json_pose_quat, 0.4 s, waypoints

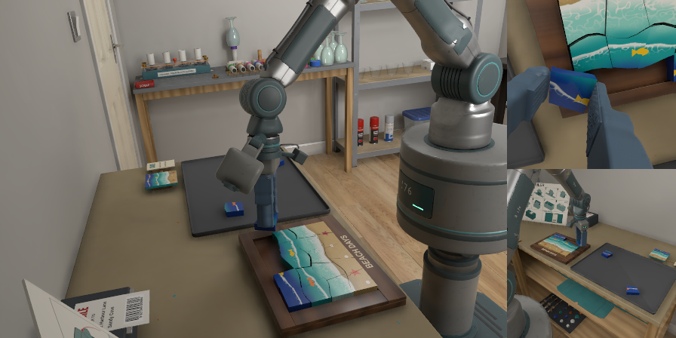R 635 151 68, 9 16 -98, 46 87 18, 44. Base. Camera 856 878 515, -25 -88 -40, -95 30 -8
{"arm": {"position": [0.635, 0.151, 0.068], "rotation": [0.027, 0.240, 0.966, 0.089], "gripper": 0.044}, "base": [0.000, 0.000, 0.000]}

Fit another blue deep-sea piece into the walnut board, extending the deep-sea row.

{"arm": {"position": [0.647, 0.254, 0.065], "rotation": [0.001, -0.021, 0.995, 0.095], "gripper": 0.039}}
